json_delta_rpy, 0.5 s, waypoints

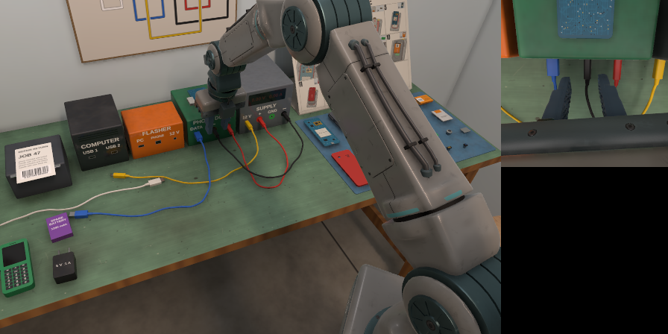R 586 -420 75, 18 -14 -97, -61 -79 0, 32. Base. Camera 217 328 718, 25 -69 -68, -92 -39 5

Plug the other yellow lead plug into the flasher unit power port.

{"arm": {"position": {"x": 37.9, "y": 59.4, "z": 13.1}, "rotation": {"roll": -0.6, "pitch": -2.3, "yaw": 20.0}}}
